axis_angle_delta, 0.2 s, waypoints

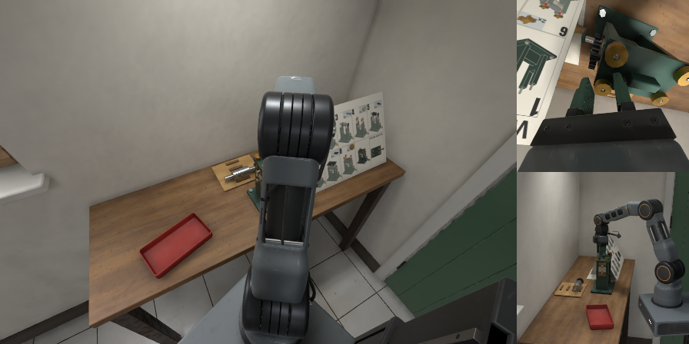R 343 -368 967, 0 0 -100, -16 99 0, 33. Base. Head -45 46. Camera -3 109 1443, 49 -49 -72, -71 -70 0

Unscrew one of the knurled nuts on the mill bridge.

position: 0.0 0.0 0.0; rotation: 0.00 0.00 -1.00 27.7
base: 0.0 0.0 0.0
